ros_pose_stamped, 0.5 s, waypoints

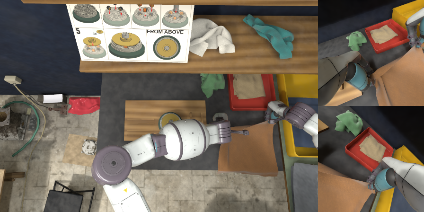R 787 -131 81, -32 -17 -93, 92 18 -35, 0, tips 19 55 153, 33 64 155, 5 65 155. L 684 98 83, -28 -32 -91, -92 -18 35, 0, tips 22 -49 151, 31 -67 154, 6 -64 153. Base. Camera 458 383 1209, 25 5 -97, 19 -98 0
right_pose: {position: {x: 0.7874, y: -0.1308, z: 0.0812}, orientation: {x: -0.617, y: -0.765, z: 0.170, w: 0.072}}
right_gripper: {position: 0.0000}
right_thumb: {thumb_x: 0.0194, thumb_y: 0.0546, thumb_z: 0.1534}
right_index: {index_x: 0.0327, index_y: 0.0639, index_z: 0.1555}
right_middle: {middle_x: 0.0055, middle_y: 0.0648, middle_z: 0.1552}
left_pose: {position: {x: 0.6845, y: 0.0981, z: 0.0831}, orientation: {x: 0.769, y: -0.601, z: -0.012, w: 0.216}}
left_gripper: {position: 0.0000}
left_thumb: {thumb_x: 0.0216, thumb_y: -0.0493, thumb_z: 0.1514}
left_index: {index_x: 0.0305, index_y: -0.0668, index_z: 0.1537}
left_middle: {middle_x: 0.0062, middle_y: -0.0641, middle_z: 0.1528}
base: {forward: 0.0000, left: 0.0000, turn_left: 0.000}

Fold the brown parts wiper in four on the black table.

right_pose: {position: {x: 0.7894, y: -0.1304, z: 0.0812}, orientation: {x: -0.617, y: -0.765, z: 0.169, w: 0.071}}
right_thumb: {thumb_x: 0.0235, thumb_y: 0.0777, thumb_z: 0.1445}
right_index: {index_x: 0.0293, index_y: 0.0470, index_z: 0.1483}
right_middle: {middle_x: 0.0068, middle_y: 0.0570, middle_z: 0.1511}
left_pose: {position: {x: 0.6864, y: 0.0985, z: 0.0831}, orientation: {x: 0.769, y: -0.602, z: -0.011, w: 0.215}}
left_thumb: {thumb_x: 0.0236, thumb_y: -0.0648, thumb_z: 0.1456}
left_index: {index_x: 0.0295, index_y: -0.0548, index_z: 0.1487}
left_middle: {middle_x: 0.0058, middle_y: -0.0615, middle_z: 0.1507}
base: {forward: 0.0001, left: 0.0004, turn_left: 0.000}
